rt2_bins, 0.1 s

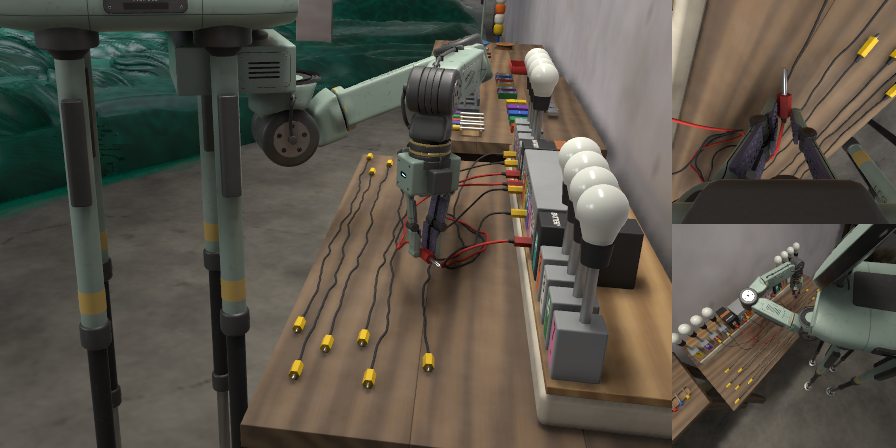R 381 -333 106, 0 0 -100, -99 -13 0, 16. Base. Camera -55 -1389 588, 25 90 -37, 97 -26 2

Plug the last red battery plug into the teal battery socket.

0 132 128 132 128 128 142 255 128 128 128
